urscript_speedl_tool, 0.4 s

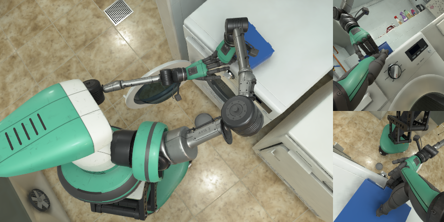R 139 1009 444, 45 86 25, -71 51 -49, 47, tips 15 -17 121, 20 45 119, 4 46 118, -11 46 115, -38 123 85. L 54 1114 412, 69 71 13, -70 70 -13, 28, tips 56 -104 74, 27 -141 100, 4 -153 102, -18 -145 97, -40 -123 85. Camera 1904, -14 97 22, 99 15 0

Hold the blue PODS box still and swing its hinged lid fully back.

speedl(in_tool([0.000, -0.007, -0.002, -0.07, 0.02, -0.02]), a=5) # right
rq_move(129) # right
set_thumb([0.000, 0.000, 0.000]) # right
set_index([0.000, 0.000, 0.000]) # right
set_middle([0.000, 0.000, 0.000]) # right
set_ring([0.000, 0.000, 0.000]) # right
set_little([0.000, 0.000, 0.000]) # right
speedl(in_tool([0.000, 0.000, 0.000, 0.00, 0.00, 0.00]), a=5) # left
rq_move(180) # left
set_thumb([0.000, 0.000, 0.000]) # left
set_index([0.000, 0.000, 0.000]) # left
set_middle([0.000, 0.000, 0.000]) # left
set_ring([0.000, 0.000, 0.000]) # left
set_little([0.000, 0.000, 0.000]) # left
